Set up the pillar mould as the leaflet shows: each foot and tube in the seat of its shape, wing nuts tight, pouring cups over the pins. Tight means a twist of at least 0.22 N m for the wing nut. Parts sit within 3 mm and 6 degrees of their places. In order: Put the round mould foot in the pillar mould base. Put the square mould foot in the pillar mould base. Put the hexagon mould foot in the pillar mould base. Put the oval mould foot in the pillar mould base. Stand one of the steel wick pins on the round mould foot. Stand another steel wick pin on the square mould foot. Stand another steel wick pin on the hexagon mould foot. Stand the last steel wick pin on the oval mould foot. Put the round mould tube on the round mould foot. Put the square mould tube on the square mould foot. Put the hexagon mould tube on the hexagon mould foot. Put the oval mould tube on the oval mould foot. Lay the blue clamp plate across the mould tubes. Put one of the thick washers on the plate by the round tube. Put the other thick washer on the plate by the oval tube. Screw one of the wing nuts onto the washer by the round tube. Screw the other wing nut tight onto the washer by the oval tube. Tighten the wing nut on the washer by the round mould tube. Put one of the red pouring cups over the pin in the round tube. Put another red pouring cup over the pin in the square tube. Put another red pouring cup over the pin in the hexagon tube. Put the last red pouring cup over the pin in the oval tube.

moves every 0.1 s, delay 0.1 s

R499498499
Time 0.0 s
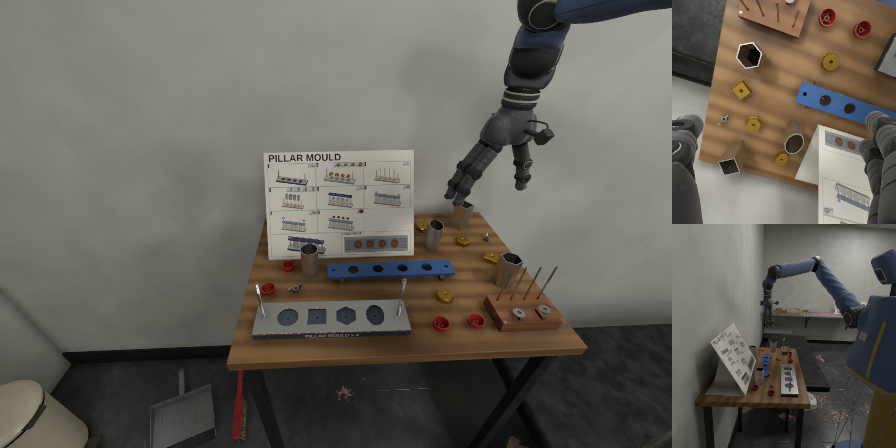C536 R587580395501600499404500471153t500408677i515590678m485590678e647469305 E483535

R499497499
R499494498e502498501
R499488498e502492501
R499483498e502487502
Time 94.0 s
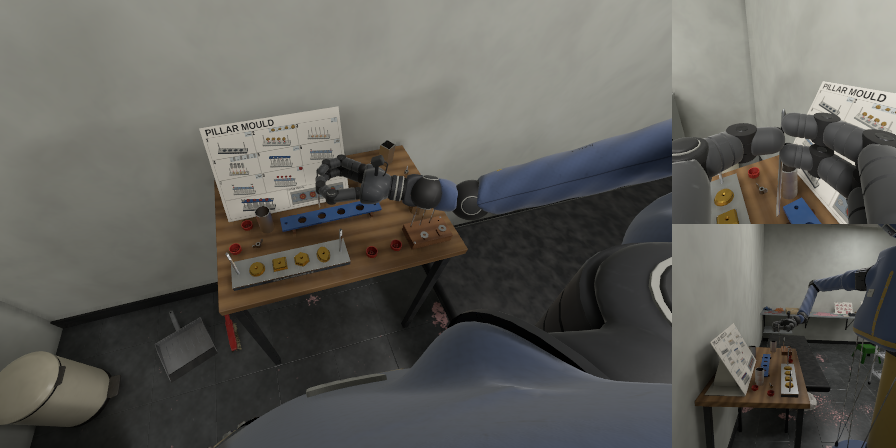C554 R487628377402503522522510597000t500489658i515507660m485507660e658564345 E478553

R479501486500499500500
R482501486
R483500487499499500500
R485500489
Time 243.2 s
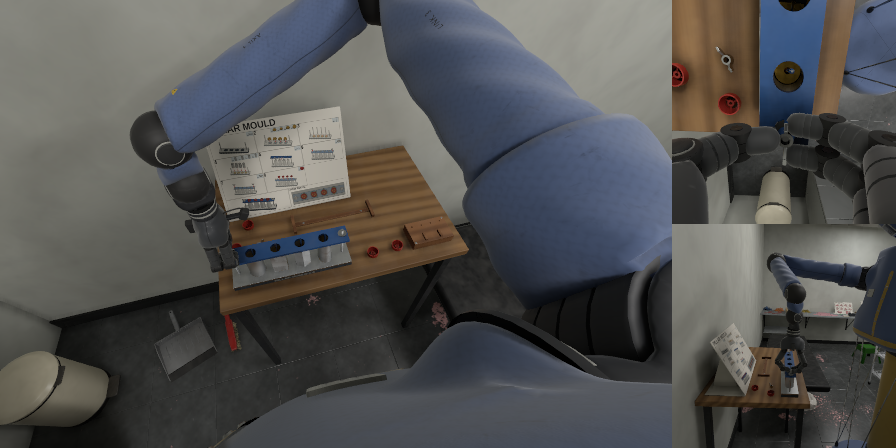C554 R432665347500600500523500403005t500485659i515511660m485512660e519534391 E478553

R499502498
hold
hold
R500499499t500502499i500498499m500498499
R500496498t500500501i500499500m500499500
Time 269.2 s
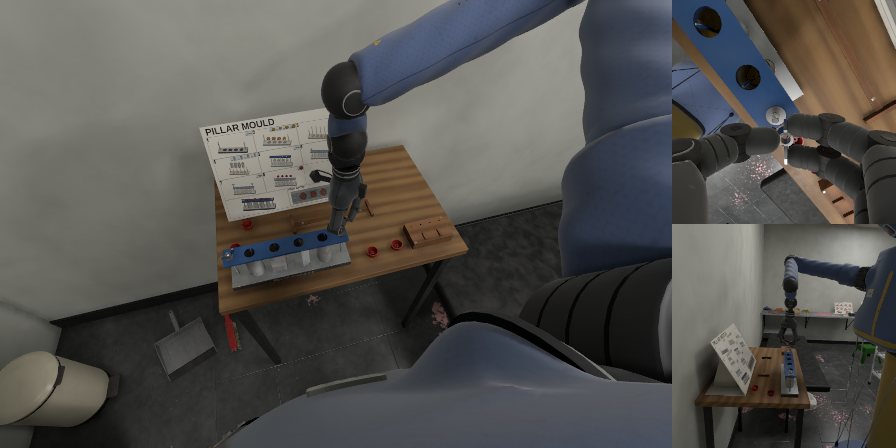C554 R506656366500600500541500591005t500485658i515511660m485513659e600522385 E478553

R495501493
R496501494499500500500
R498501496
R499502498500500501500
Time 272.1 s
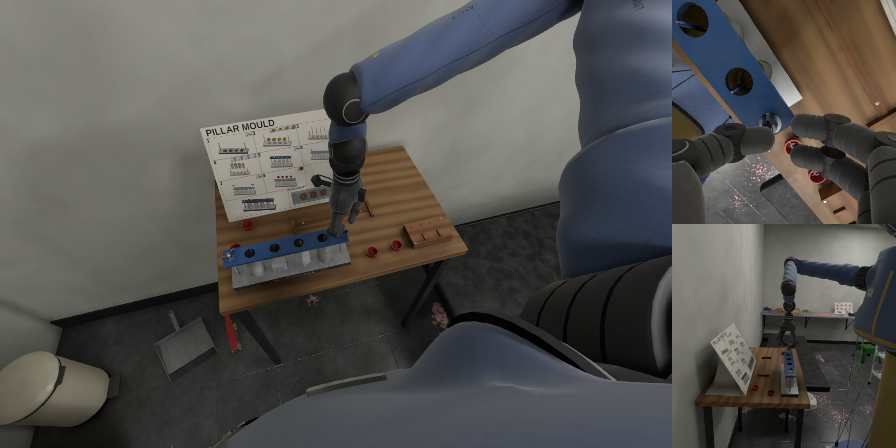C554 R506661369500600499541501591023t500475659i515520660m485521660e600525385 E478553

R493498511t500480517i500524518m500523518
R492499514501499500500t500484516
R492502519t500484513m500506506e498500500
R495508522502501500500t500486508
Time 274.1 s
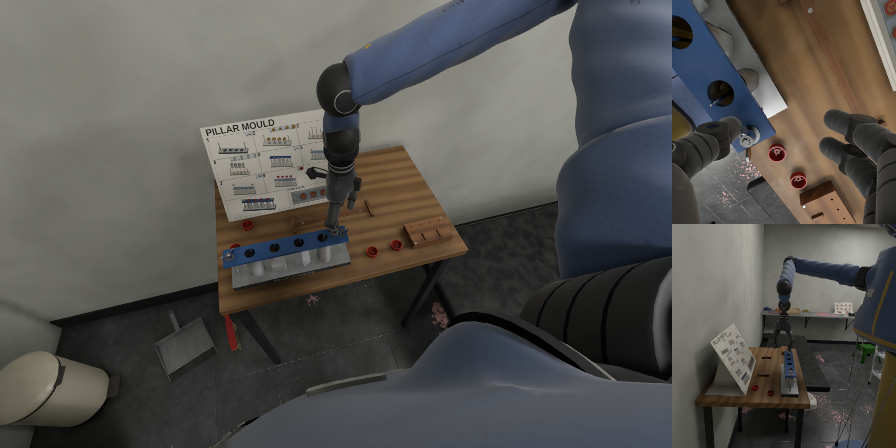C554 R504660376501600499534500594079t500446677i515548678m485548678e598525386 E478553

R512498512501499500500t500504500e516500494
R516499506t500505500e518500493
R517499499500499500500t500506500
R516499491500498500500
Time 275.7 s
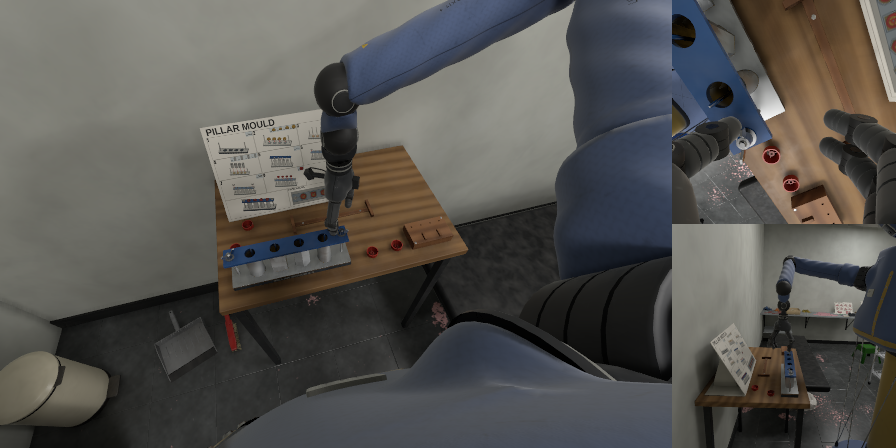C554 R503660377501600500527500596080t500446676i515548678m485548678e598524386 E478553

R514499510t500505501
R516499503501499500500t500506500
R518499495t500506500e518500492
R515499487500498500500
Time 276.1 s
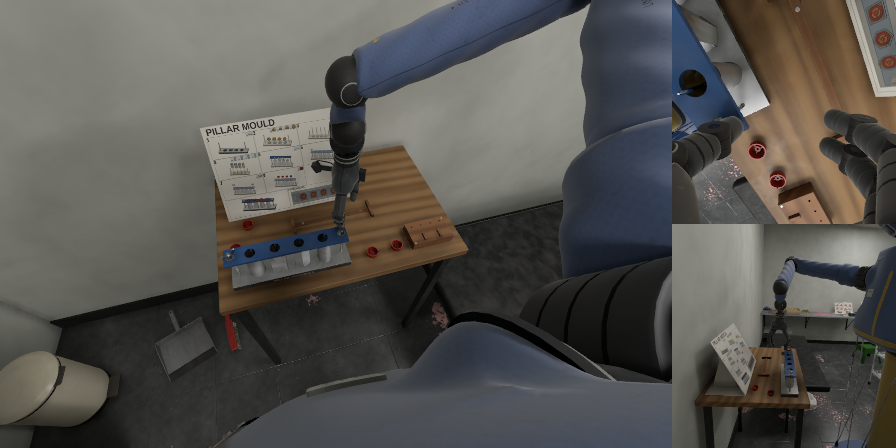C554 R508660381500600500526500597077t500449677i515548678m485548678e604525384 E478553

R509499482
R502499480500498499500t500499500
R495499481t500497500
R487499484t500496500
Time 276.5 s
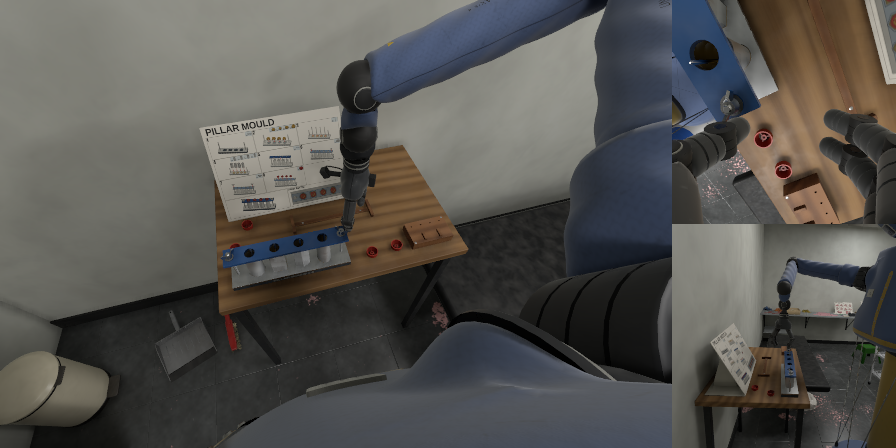C554 R512660374500600500524500597070t500455677i515548678m485548678e605524383 E478553

R482499489500499500500t500495500
R480499496500498500500t500494500
R480499504t500495500
R484498511500499500500e489498504
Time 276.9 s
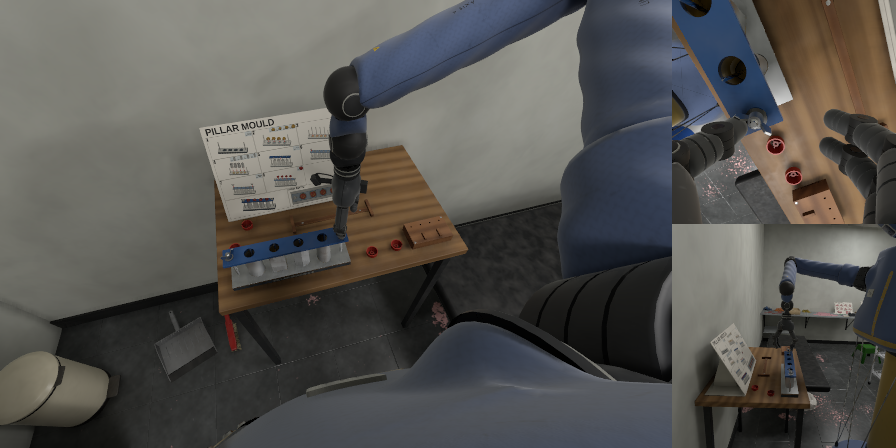C554 R506660371501600500522500598075t500451677i515548678m485548678e600524385 E478553

R490498515e495497501
R498498517
R505499516501499500500t500503500
R511498513t500504500
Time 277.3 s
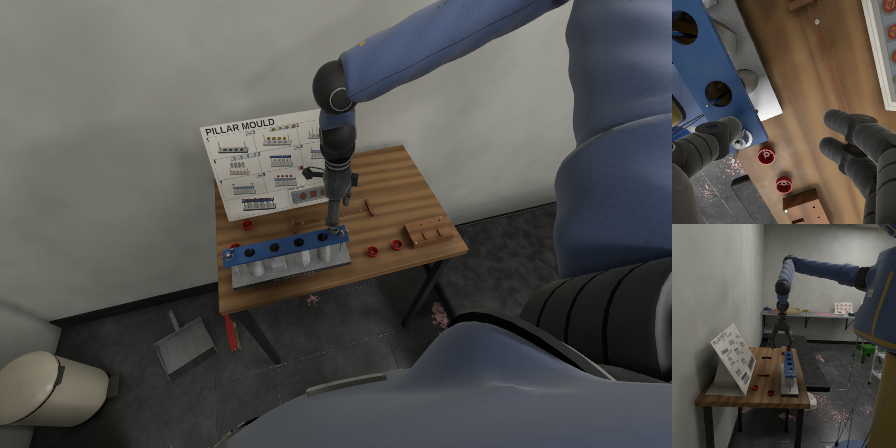C554 R503660378501600500521500598080t500446677i515548678m485548678e597523386 E478553

R515499507500499500500t500505500
R517499499500499500500t500506500
R517499492500498500500
R513499485t500503499
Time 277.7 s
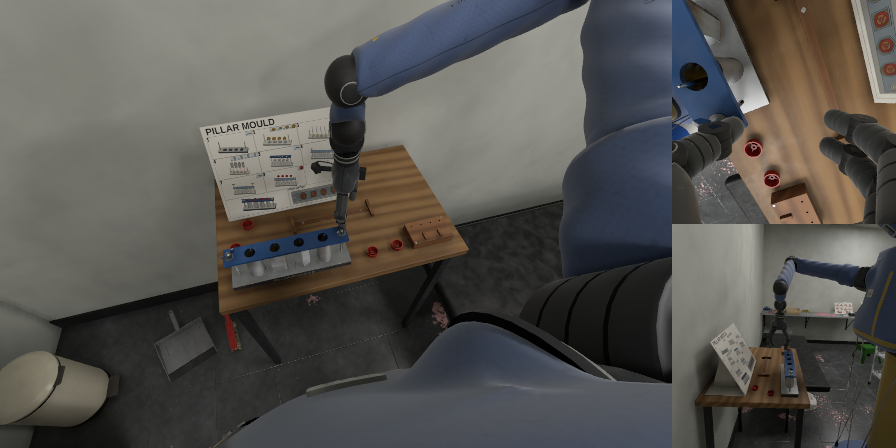C554 R508660381500600500519500598075t500450677i515548678m485548678e603523384 E478553

R506499481501498500500
R498499480t500498500
R491499482t500496501e491499504
R485499486500499500500t500494501e485498506
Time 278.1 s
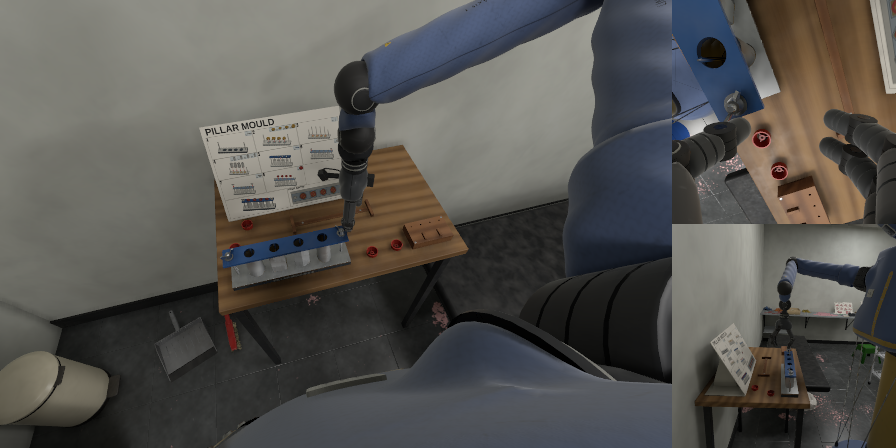C554 R511660374500600501517499598069t500456676i515548678m485548678e604524383 E478553

R481499491499498500500t500492501
R480499499t500492501
R481499507500499500500t500494500
R486498510t500498500
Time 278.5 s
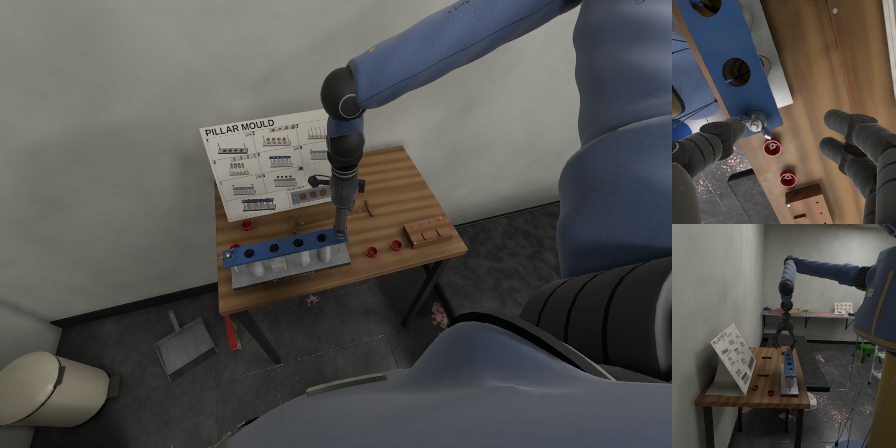C554 R505661372501600499515500599077t500449677i515548678m485548678e598524386 E478553

R491498508t500502500
Rt500505500
R498498500t500508500
R501498494t500509500
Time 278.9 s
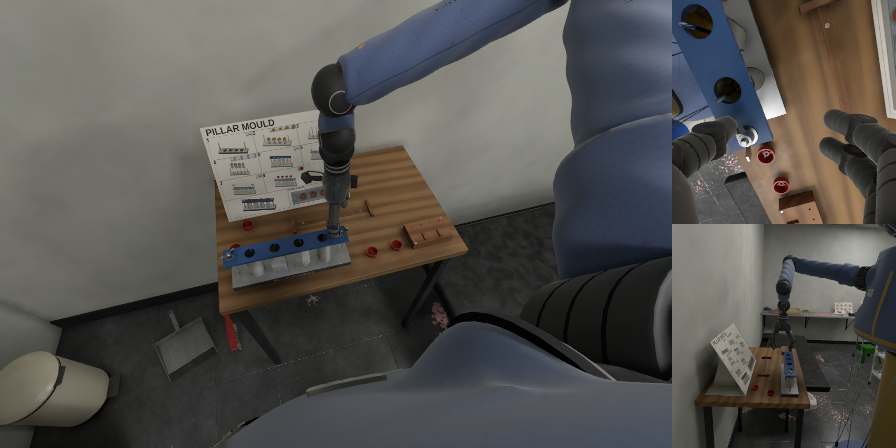C554 R502661375501600500514500599083t500443677i515548678m485548678e595524387 E478553

R503498489t500510500
R506498489t500509500
R506499491t500505500
R504499495t500499500
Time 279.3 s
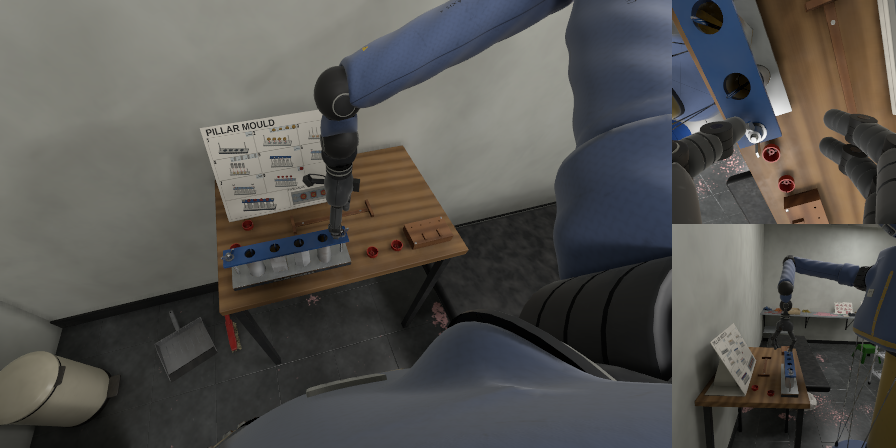C554 R504660371500600500515500599073t500453677i515548678m485548678e597524386 E478553

Rt500497500
hold
hold
R499496498500502500500t500507491i500492490m500492490
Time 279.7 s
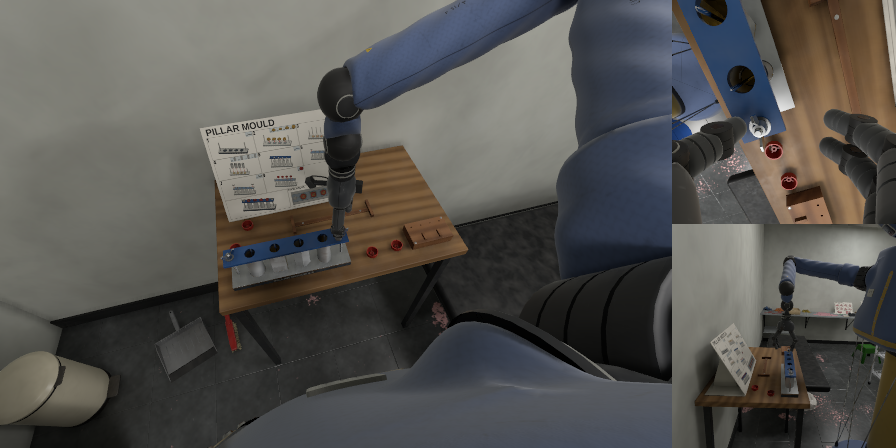C554 R505661371500600500515500599075t500451677i515548678m485548678e598524386 E478553

R499493498500506500500t500511485i500488484m500488484
R500491498501512500500t500512483i500488484m500488484e503495498
R500491497501519500500t500510489i500489490m500489490e504496498
R499491496500526500500i500489496m500489496e505499498
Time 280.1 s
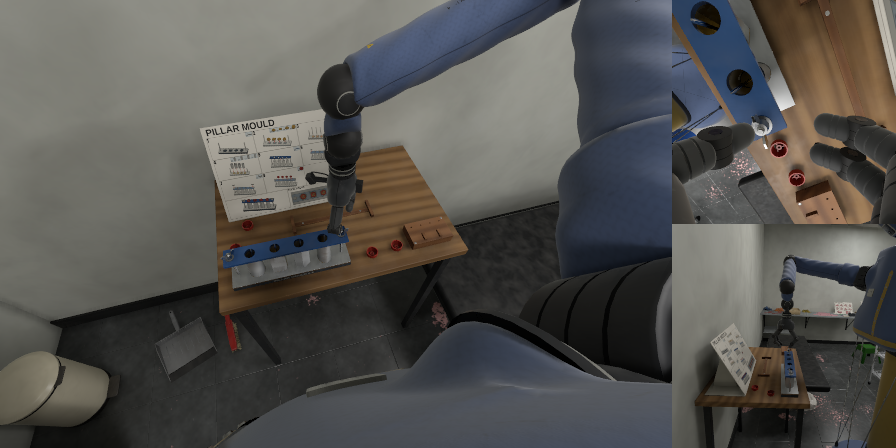C554 R505658370500600500528499596049t500463661i515535662m485534662e598523385 E478553

R499492496499532500500i500490499m500490499e506501498
R499492496500535500500t500503500i500495500m500495500e505500498
R499493496500536500500t500505500i500495500m500495500e505503499
R499494496500536500500t500506500i500496500m500496500e505503499
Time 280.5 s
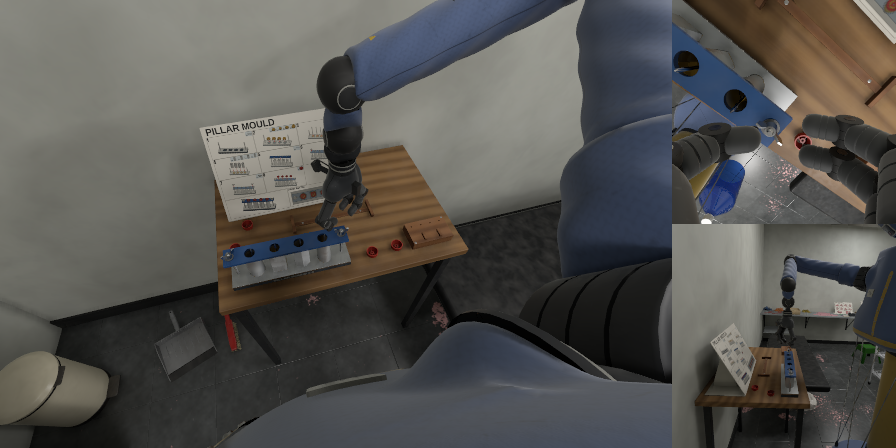C554 R504654369500600500574500567032t500470658i515524660m485524660e599522385 E478553

R500495496500537500500t500505500i500496500e505502499
R500495496500537500500t500504500e505501498
R499495496500536500500t500504500e505502499
R499495495500536500500t500499500e505502499
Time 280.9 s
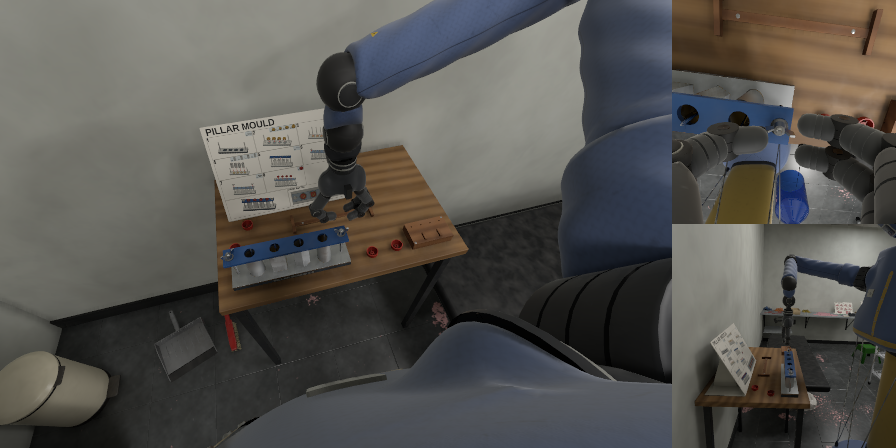C554 R505653368500600500597500524023t500475658i515521660m485521660e600521384 E478553

R499495495500537500500t500501499i500498499m500498499e504503499
R500496496500537500500t500502500i500500501m500499500e505504499
R500496496500537500500t500502500i500499500e505503499
R499497496500537500500t500504499i500498499m500498499e505504500
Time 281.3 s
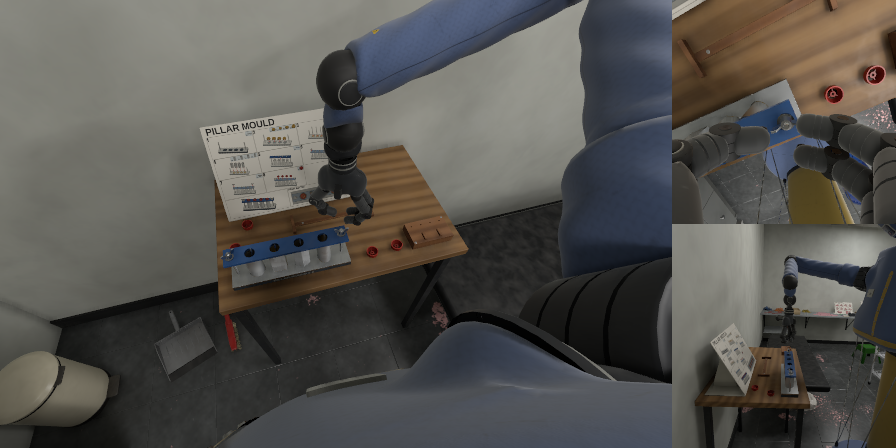C554 R505651367500600500593500463020t500477658i515520660m485520660e600522384 E478553

R499498496500536500500t500501501i500501500m500501501e504503499
R499498496501536500500i500501500m500501500e504504500
R500499496501537500500t500499501e505506500
R500501496500536501500e504506499
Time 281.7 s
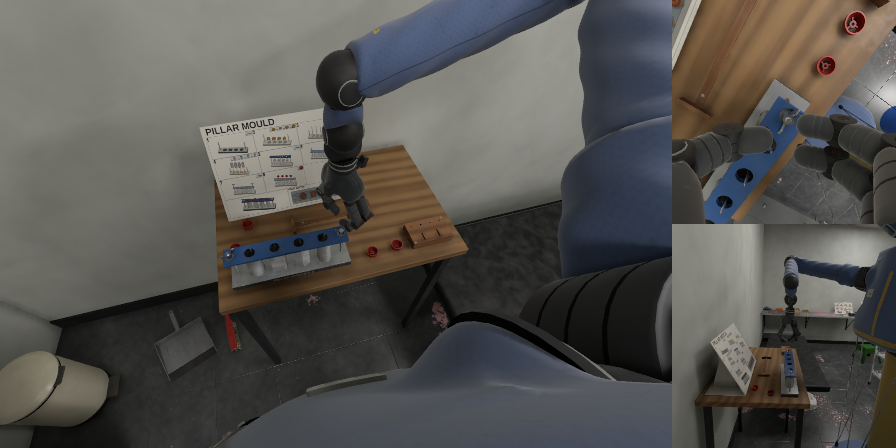C554 R505651366500600500559500419020t500478659i515520660m485520660e601524385 E478553

R499505496500534501500e503507500
R499509496500528500500
R499513497500521500500
R499512498500512500500
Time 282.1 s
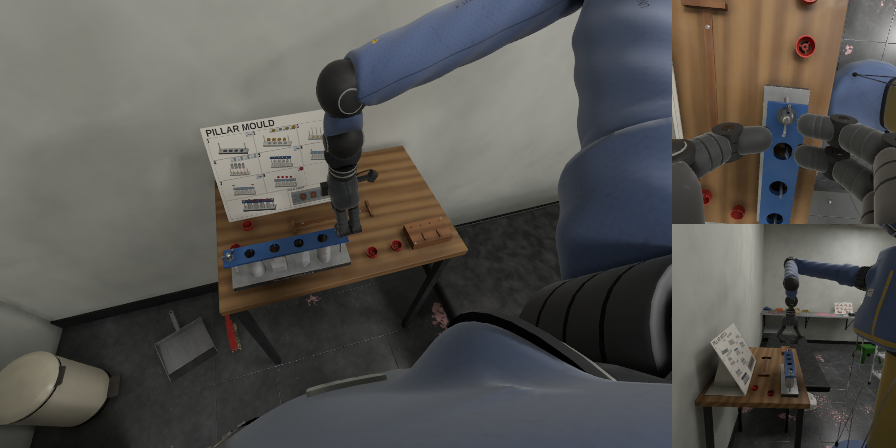C554 R505656365500600500521500402020t500478659i515520660m485521660e600527386 E478553

R500509498500505500500
R500504498
hold
hold
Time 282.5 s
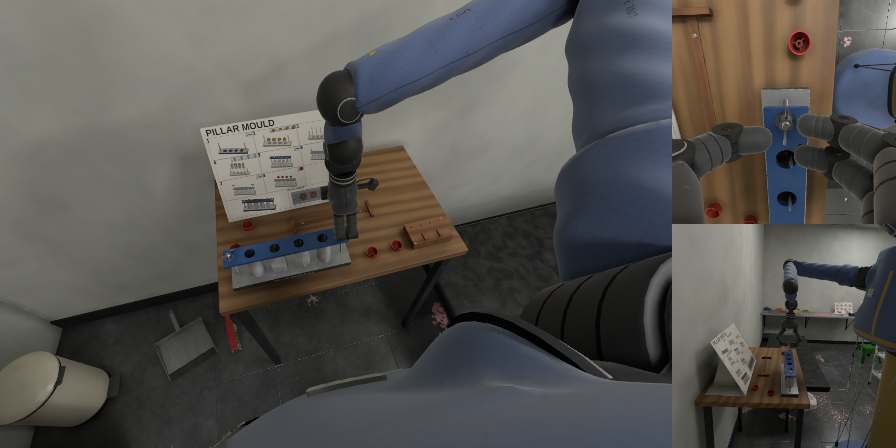C554 R505659364500600500516500401020t500478659i515520660m485521660e599530386 E478553

hold
R499503499500499500500
R499507499
R500509499500499500500
R500510498
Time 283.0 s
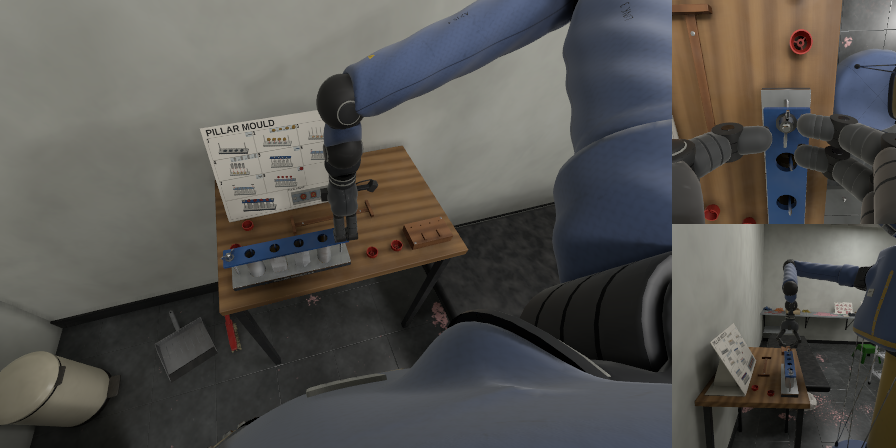C554 R505661365500600500517500402020t500478659i515520660m485521660e599531386 E478553

R500510498
R499508498
R499505499
R499503499e502502499
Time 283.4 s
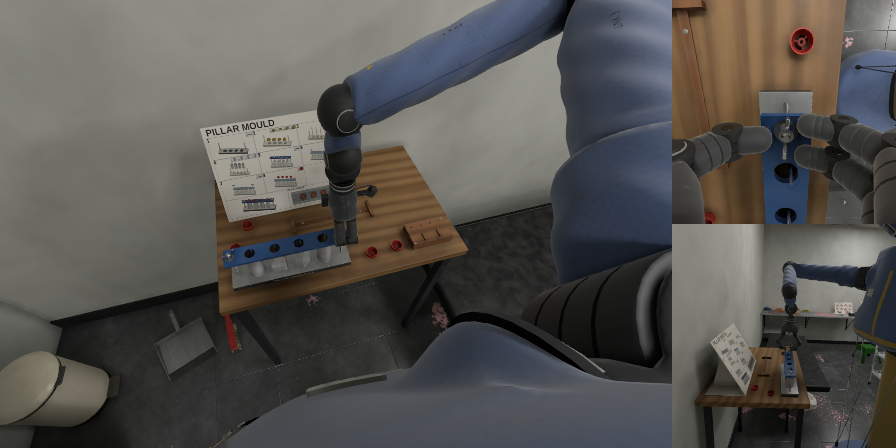C554 R505666365500600500517500402020t500478659i515520660m485521660e599534387 E478553

Re502499499
R499499498
hold
hold
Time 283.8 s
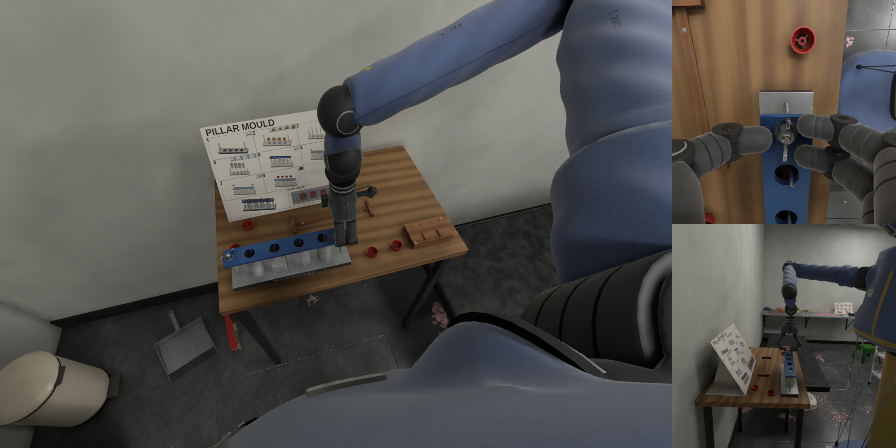C554 R505666364500600500517500402020t500478659i515520660m485521660e598533387 E478553

Rt500505500i500496500m500496500
Ri500495500m500495500
Rt500505500
Rt500504500i500495500m500495500
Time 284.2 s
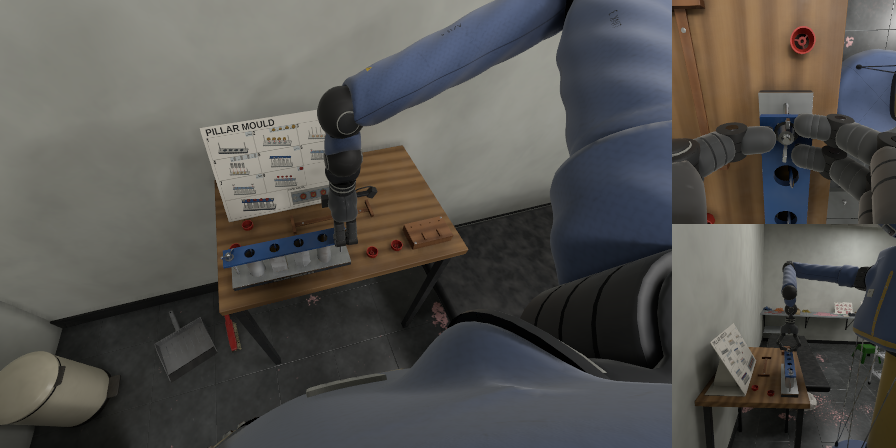C554 R505666364500600500517500402013t500482659i515517660m485517660e598533387 E478553

Rt500503500i500495500m500495500
Rt500503500i500495500m500495500
Rt500499499i500499500m500495500
Rt500502498i500498499m500498499
Rt500509494i500493496m500494496
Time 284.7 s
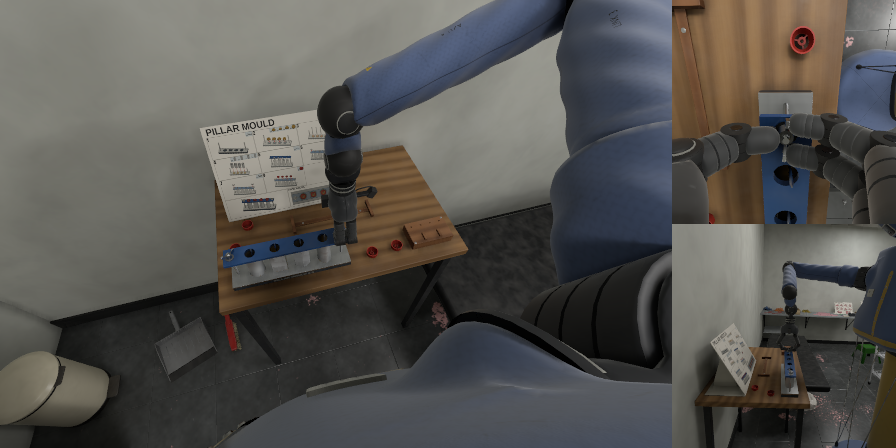C554 R505666364500600500518500402005t500485658i515513660m485512660e598533387 E478553

Rt500515491i500488493m500489493
Rt500516490i500487492m500488492
Rt500516490i500486492m500487492
Ri500485492m500486492
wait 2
R500499499499509500500
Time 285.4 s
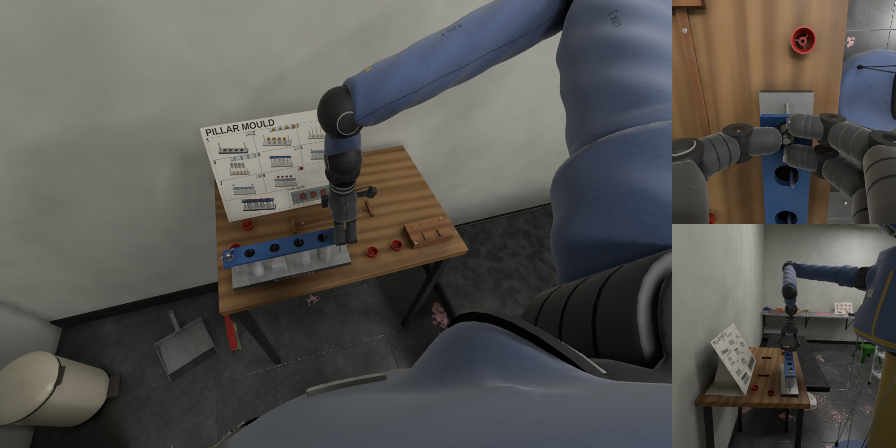C554 R505666365500600501517501402003t500486658i515512660m485511660e598533387 E478553

R500499499499520500500
R500499499500530500500
R500499499500536500500e504504499
R500499498499539500500
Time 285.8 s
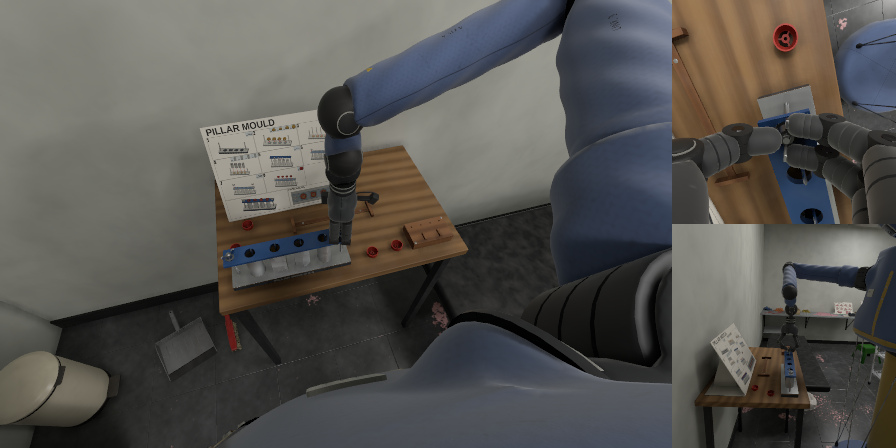C554 R505666365500600501477501403003t500486658i515511660m485512660e599535387 E478553

R500499498499538500500
R500499498499526500500e505502499
R500499498499513500500
hold
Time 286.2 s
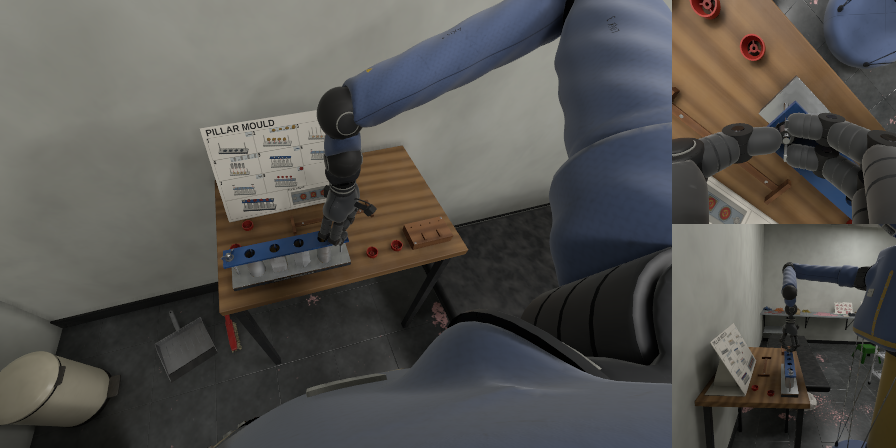C554 R505667364501600500442501419003t500486658i515511660m485512660e599536387 E478553

hold
hold
hold
R499499499500497500500t500512493i500490494m500489494
R499498499500494500500t500504498i500496498m500496498
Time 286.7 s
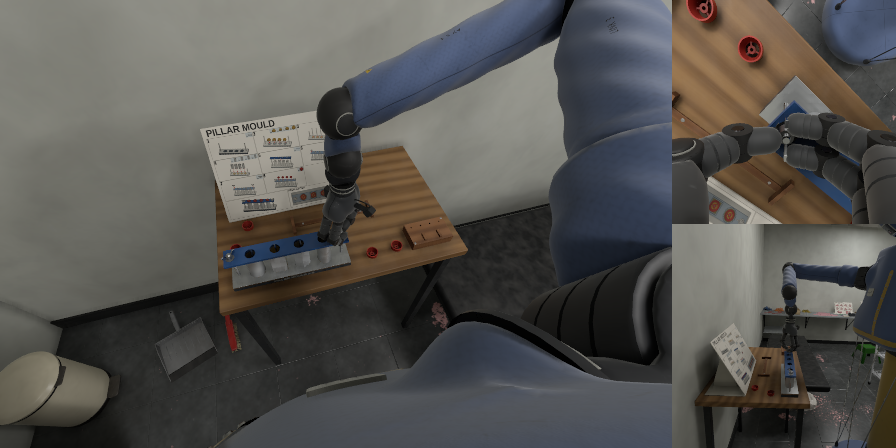C554 R505666364501600500441501419003t500486658i515511660m485512660e598536387 E478553

R499497499499493501500t500499500i500501500m500501500
R499497499499494501500t500498500i500502500m500502500
R500497499500496500500t500496500i500503500m500504500
R500496499t500495500i500503499m500505500
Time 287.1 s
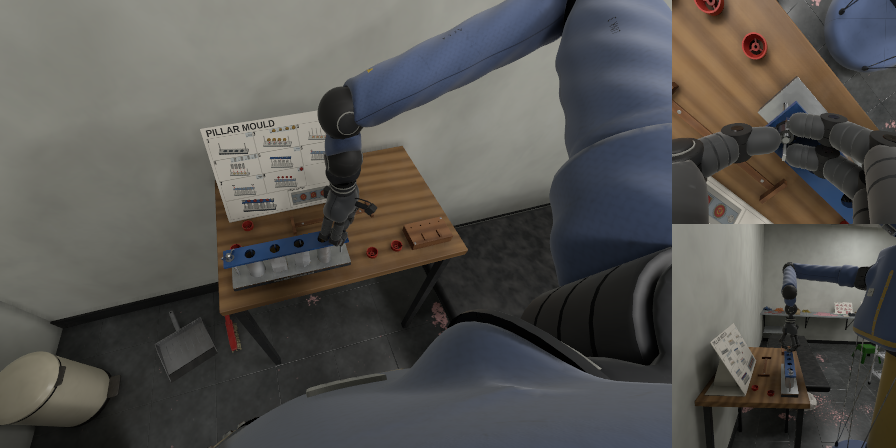C554 R505666365500600500449500414006t500485658i515514661m485513660e599536387 E478553

R499493498t500494500i500507499m500507500
R499488498
R500480499500496500500
R500474499500490500500i500501500
